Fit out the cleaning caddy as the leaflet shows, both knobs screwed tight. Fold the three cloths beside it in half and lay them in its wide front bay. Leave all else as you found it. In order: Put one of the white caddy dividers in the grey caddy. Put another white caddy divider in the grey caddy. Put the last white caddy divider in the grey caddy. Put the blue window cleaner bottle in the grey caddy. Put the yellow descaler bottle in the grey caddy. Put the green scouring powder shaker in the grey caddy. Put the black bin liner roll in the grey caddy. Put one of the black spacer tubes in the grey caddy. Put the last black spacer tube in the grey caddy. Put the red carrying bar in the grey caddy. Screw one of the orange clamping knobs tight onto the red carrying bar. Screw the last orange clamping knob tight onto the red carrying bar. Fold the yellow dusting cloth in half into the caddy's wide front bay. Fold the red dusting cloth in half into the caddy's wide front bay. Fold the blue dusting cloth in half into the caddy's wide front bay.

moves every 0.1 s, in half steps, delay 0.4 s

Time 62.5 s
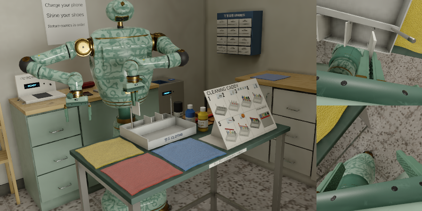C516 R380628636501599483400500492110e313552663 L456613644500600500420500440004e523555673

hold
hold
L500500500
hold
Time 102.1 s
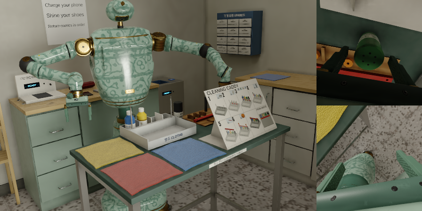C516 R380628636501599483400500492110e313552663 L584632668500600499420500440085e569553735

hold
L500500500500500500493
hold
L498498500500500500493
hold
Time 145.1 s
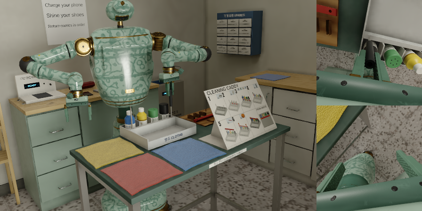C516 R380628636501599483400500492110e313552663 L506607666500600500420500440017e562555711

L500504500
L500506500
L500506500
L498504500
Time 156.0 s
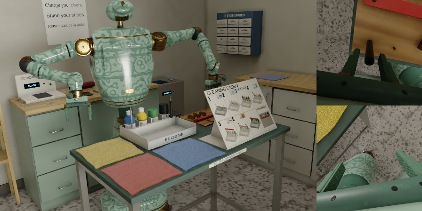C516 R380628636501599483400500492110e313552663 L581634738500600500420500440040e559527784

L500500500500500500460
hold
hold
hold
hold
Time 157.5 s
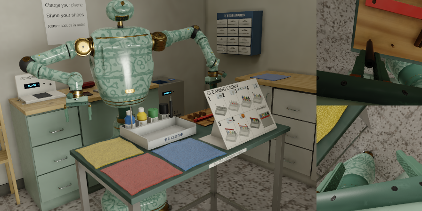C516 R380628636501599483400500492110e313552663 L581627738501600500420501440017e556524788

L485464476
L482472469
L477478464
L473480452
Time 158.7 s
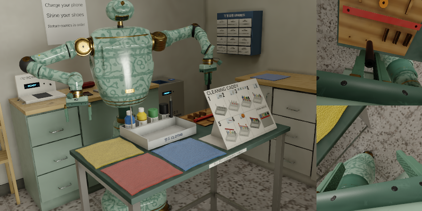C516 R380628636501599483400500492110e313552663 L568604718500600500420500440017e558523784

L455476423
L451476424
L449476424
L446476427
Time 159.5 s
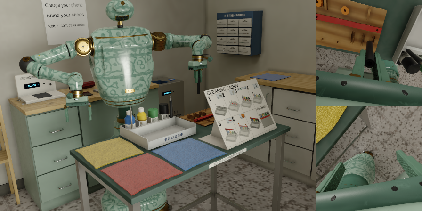C516 R380628636501599483400500492110e313552663 L548594686500600500420500440017e570541754

L432482440498500500500
L430484442
L428484444
L428484444
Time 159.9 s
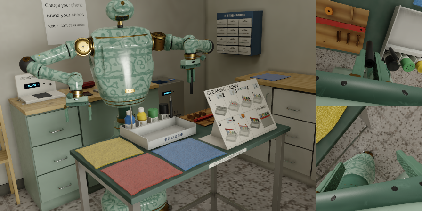C516 R380628636501599483400500492110e313552663 L535590671500600501420500440017e570546733

L428484444
L427486447
L425488449
L424490451e450494428
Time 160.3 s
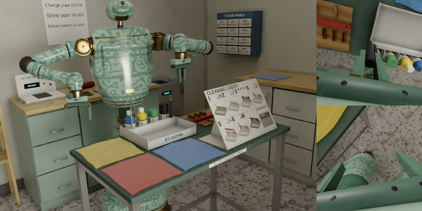C516 R380628636501599483400500492110e313552663 L520586659500600500420500440017e565545714

L422490454e444496431
L419494458e441496436
L417494461e438494440
L414496463e435496445
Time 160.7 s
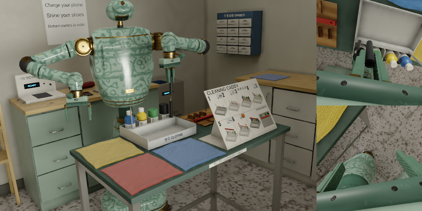C516 R380628636501599483400500492110e313552663 L504584648500600501420501440017e556542696

L414498465e432498450
L417500469
L421500472
L428500473
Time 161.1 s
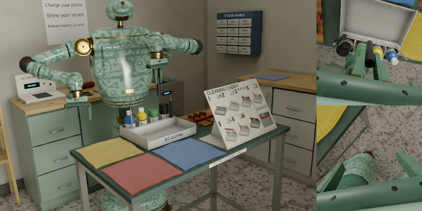C516 R380628636501599483400500492110e313552663 L487582639500600501420501440017e543540682

L434500476
L443498480e449502479
L452498483e454506484
L463500485
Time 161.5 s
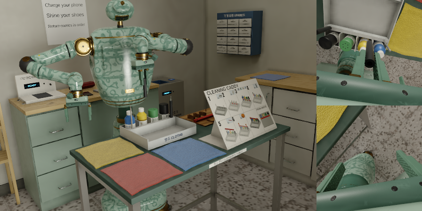C516 R380628636501599483400500492110e313552663 L470582632501600501420501440017e528539673

L470500489
L478500494
L487498494
L493500497
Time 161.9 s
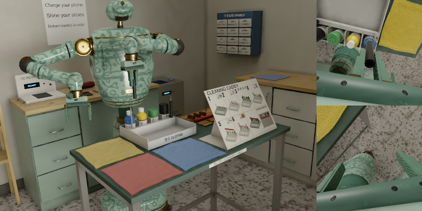C516 R380628636501599483400500492110e313552663 L457582628500600500420501440017e516538668

L498500500
hold
hold
hold
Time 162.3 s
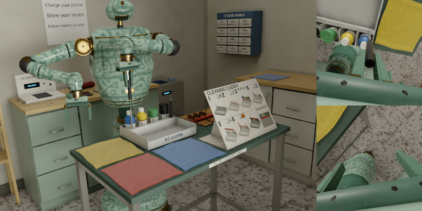C516 R380628636501599483400500492110e313552663 L452582626500600500420500440017e511538666

hold
L500504502
L500508502
L502510502
L502510500
L500512502
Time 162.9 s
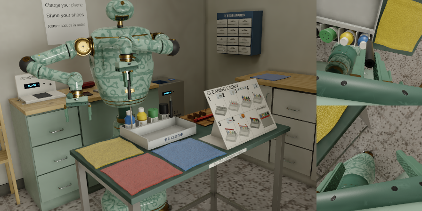C516 R380628636501599483400500492110e313552663 L452582626500600500420500440017e511538666

L500512502
L500510502
L502510502
L502510502
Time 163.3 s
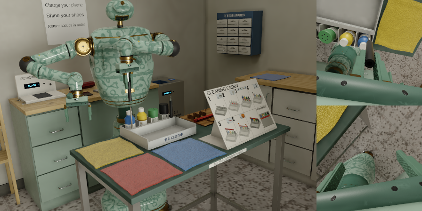C516 R380628636501599483400500492110e313552663 L452584626500600500420500440017e511540666

L500510500
L500512500
L500512502
L500510502
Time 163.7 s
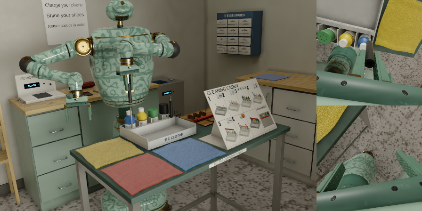C516 R380628636501599483400500492110e313552663 L452587626500600500420500440017e511542667

L500510500
L500510500e498516500
L500512500
L500512502
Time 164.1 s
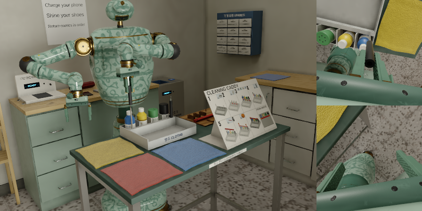C516 R380628636501599483400500492110e313552663 L452589626500600500420500440017e511543667

L500510502
L500510502
L500512502
L500512500
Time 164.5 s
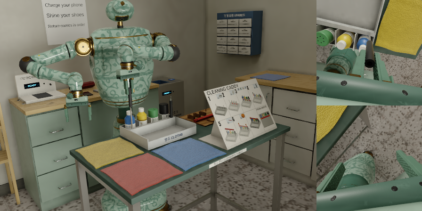C516 R380628636501599483400500492110e313552663 L452592626500600500420500440017e511546667

L500500500
hold
hold
L500498502
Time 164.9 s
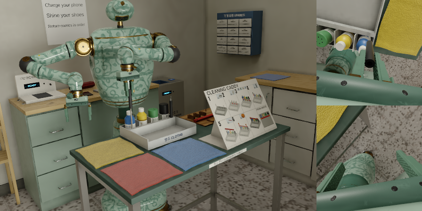C516 R380628636501598483400500492110e313552663 L452594626500600500420500440017e511548667

hold
hold
hold
L500500502
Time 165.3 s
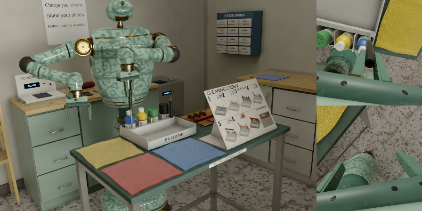C516 R380628635501599483400500492110e313552663 L452594626500600500420500440017e511548667

L500502502
L500506502
L502506502
L502506502
L500504502
L500504502
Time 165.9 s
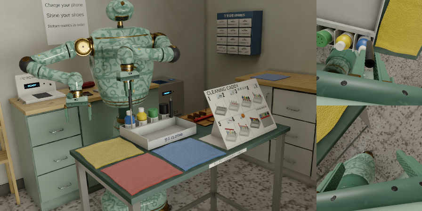C516 R380628636501599483400500492110e313552663 L452594626500600500420500440017e511548667

L500504500
L500506500
L500506502
L500504502
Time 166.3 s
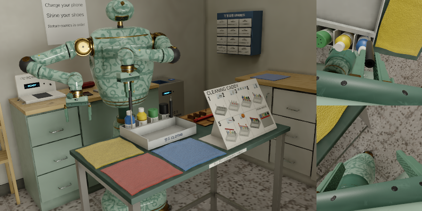C516 R380628636501599483400500492110e313552663 L452595626499600500420499440017e511549668

L502504502
L502504502
L500506502
L500506502
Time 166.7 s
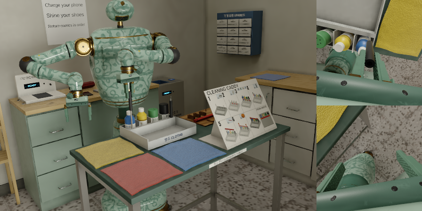C516 R380628636501599483400500492110e313552663 L452597626500600500420500440017e511549668

L500506502
L500504502
L500504502
L502506502
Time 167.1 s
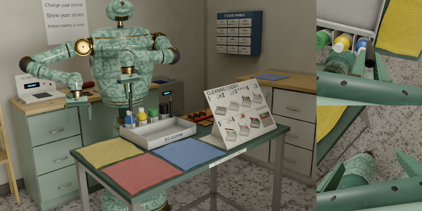C516 R380628636501599483400500492110e313552663 L452598626500600500420499440017e511550668

L502506502
L500504502
L500504502
L500506502
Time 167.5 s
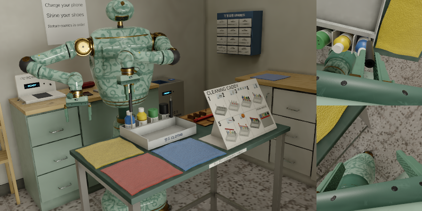C516 R380628636501599483400500492110e313552663 L452599626500600500420500440017e511551668

hold
L502504502
L502506502
L502506502
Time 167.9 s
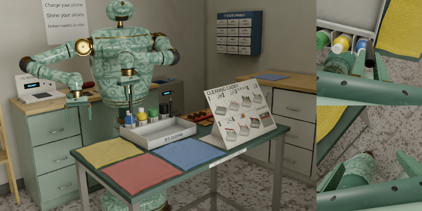C516 R380628636501599483400500492110e313552663 L452600626500600500420500440017e511552668

L500504502
L500504502
L500506502
hold
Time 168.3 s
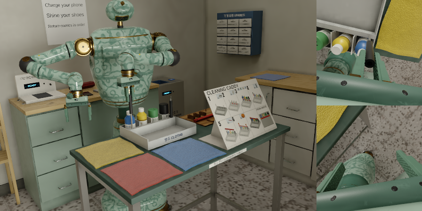C516 R380628636501599483400500492110e313552663 L452601626500600500420499440017e511553668

L502504502
L502504502
L502506502
L500504502
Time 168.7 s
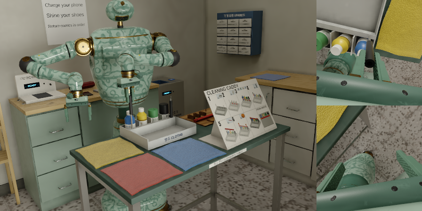C516 R380628636501599483400500492110e313552663 L452602626500600500420500440017e511553668

L500504502
L500504502
L502504502
L502504502
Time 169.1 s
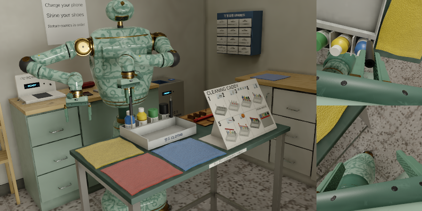C516 R380628636501599483400500492110e313552663 L452603626499600500420499440017e511554669

L502504502
L502506502
hold
L500504502
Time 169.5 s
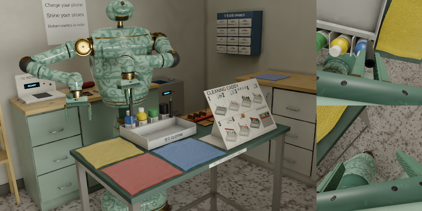C516 R380628636501599483400500492110e313552663 L452605626500600500420500440017e511555669

L500504502
L502504502
L502504502
L502504502
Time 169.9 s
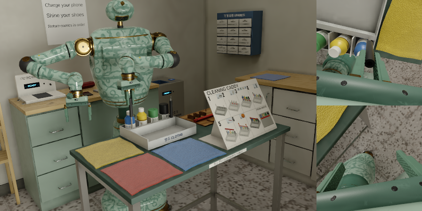C516 R380628636501599483400500492110e313552663 L452606626500600500420499440017e511555669

L502504502
L500504502
L500504502
hold
